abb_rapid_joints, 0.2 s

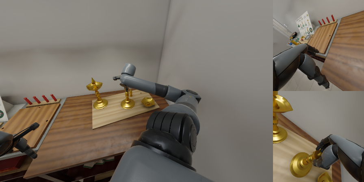R joints -30 66 30 122 41 -83 62, 410 -579 191, -1 0 -100, 61 -79 -1, 33, tips 17 23 124, 26 72 124, 6 72 125, -13 41 57. L joints 83 40 -75 87 -124 71 -110, 606 -18 159, 0 0 -100, -100 0 0, 96, tips 17 13 122, 29 -106 123, 6 -107 125, -18 -107 121. Torso joints 712. Base. Head -65 38. Camera 87 -78 620, 33 -72 -61, -91 -42 0
T_ROB_R: MoveAbsJ [-29.5,66.2,29.8,122.1,41.5,-83.2,62.3], vmax, fine, tool0;
T_ROB_R: g_MoveTo 32.7;
T_ROB_R: Set_thumb [16.8,22.6,123.6];
T_ROB_R: Set_index [25.8,71.7,124.2];
T_ROB_R: Set_middle [5.6,71.7,124.6];
T_ROB_R: Set_ring [-13.4,41.0,57.1];
T_ROB_L: MoveAbsJ [82.5,40.3,-75.1,87.2,-124.2,71.0,-110.0], vmax, fine, tool0;
T_ROB_L: g_MoveTo 96.0;
T_ROB_L: Set_thumb [16.9,12.6,122.0];
T_ROB_L: Set_index [29.1,-106.0,123.5];
T_ROB_L: Set_middle [5.6,-106.9,124.6];
T_ROB_L: Set_ring [-18.0,-107.0,121.0];
Set_torso [711.6];
Set_base [0.0,0.0,0.0];
Set_head [-65.0,37.7];

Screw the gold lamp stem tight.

T_ROB_R: MoveAbsJ [-33.8,63.8,37.7,119.4,57.2,-70.3,29.1], vmax, fine, tool0;
T_ROB_R: g_MoveTo 41.7;
T_ROB_R: Set_thumb [16.8,17.0,123.6];
T_ROB_R: Set_index [25.7,75.1,124.1];
T_ROB_R: Set_middle [5.6,76.3,124.6];
T_ROB_R: Set_ring [-13.4,40.5,61.1];
T_ROB_L: MoveAbsJ [82.5,40.2,-75.1,86.9,-124.2,71.0,-110.1], vmax, fine, tool0;
